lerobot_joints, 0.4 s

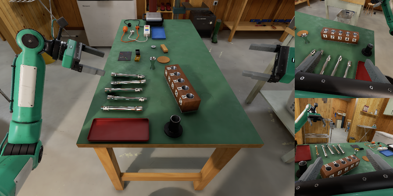R joints 35 32 6 98 -78 80 -64, 637 -288 284, 38 92 -11, 87 -32 37, 110. L joints 39 30 1 106 87 -95 146, 605 241 253, 31 -82 -47, -95 -32 -5, 110. Torso joints 563. Camera 136 9 557, 70 9 -71, 12 -99 0
{"right_j1.pos": 35.1, "right_j2.pos": 31.7, "right_j3.pos": 6.3, "right_j4.pos": 98.3, "right_j5.pos": -78.4, "right_j6.pos": 79.6, "right_j7.pos": -63.6, "right_grip.pos": 100, "left_j1.pos": 39.2, "left_j2.pos": 30.1, "left_j3.pos": 0.7, "left_j4.pos": 106.2, "left_j5.pos": 87.1, "left_j6.pos": -95.1, "left_j7.pos": 145.8, "left_grip.pos": 100, "t1.pos": 563.4}

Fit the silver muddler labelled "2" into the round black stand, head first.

{"right_j1.pos": 35.2, "right_j2.pos": 31.7, "right_j3.pos": 6.3, "right_j4.pos": 98.3, "right_j5.pos": -78.4, "right_j6.pos": 79.6, "right_j7.pos": -63.5, "right_grip.pos": 100, "left_j1.pos": 52.3, "left_j2.pos": 29.3, "left_j3.pos": -22.3, "left_j4.pos": 99.3, "left_j5.pos": 84.3, "left_j6.pos": -97.7, "left_j7.pos": 146.4, "left_grip.pos": 100, "t1.pos": 562.6}
